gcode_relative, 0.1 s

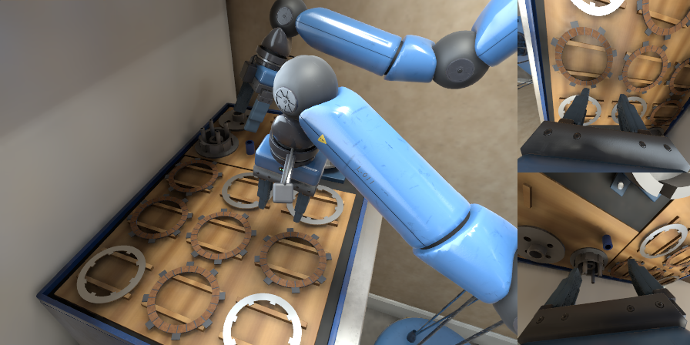R 646 8 101, 27 38 -88, -81 58 1, 84. L 429 184 83, 18 -2 -98, 96 24 17, 52. Base. Camera 208 501 476, 49 -59 -64, -80 -60 -6

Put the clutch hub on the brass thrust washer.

T1 G91 G1 X18.4 Y6.5 Z-0.4 A0.8 B-0.3 C1.4 S84.2
